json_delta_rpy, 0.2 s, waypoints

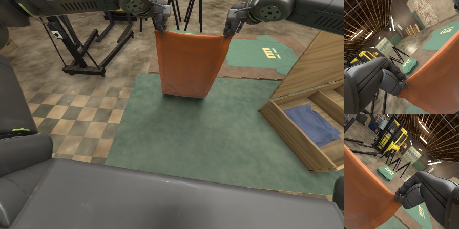R 615 -122 441, 33 6 -94, 93 16 34, 0, tips 13 29 104, 18 41 105, 3 39 106, -10 38 102, -23 39 92. L 616 112 441, 33 -6 -94, -93 16 -33, 0, tips 12 -28 103, 18 -38 104, 3 -38 105, -10 -38 102, -23 -68 92. Base. Head 8 58. Camera 123 10 638, 52 7 -85, 14 -99 0

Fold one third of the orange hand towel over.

{"right": {"position": {"x": -30.6, "y": -0.6, "z": -11.9}, "rotation": {"roll": -0.9, "pitch": 3.0, "yaw": 0.0}, "thumb": {"thumb_x": 6.6, "thumb_y": 42.8, "thumb_z": -29.7}, "index": {"index_x": -4.6, "index_y": -27.2, "index_z": -16.6}, "middle": {"middle_x": 1.5, "middle_y": -14.3, "middle_z": -9.3}, "ring": {"ring_x": 0.1, "ring_y": 0.4, "ring_z": 0.3}, "little": {"little_x": 0.1, "little_y": 0.0, "little_z": 0.0}}, "left": {"position": {"x": -30.7, "y": 0.8, "z": -10.9}, "rotation": {"roll": 0.6, "pitch": 2.7, "yaw": 0.0}, "thumb": {"thumb_x": 7.0, "thumb_y": -41.9, "thumb_z": -27.9}, "index": {"index_x": -3.7, "index_y": 23.6, "index_z": -15.6}, "middle": {"middle_x": 2.4, "middle_y": 13.7, "middle_z": -9.0}, "ring": {"ring_x": 0.0, "ring_y": -0.8, "ring_z": 0.0}, "little": {"little_x": 0.0, "little_y": -0.5, "little_z": 0.0}}, "base": {"forward": 0.1, "left": 0.0, "turn_left": 0.0}}
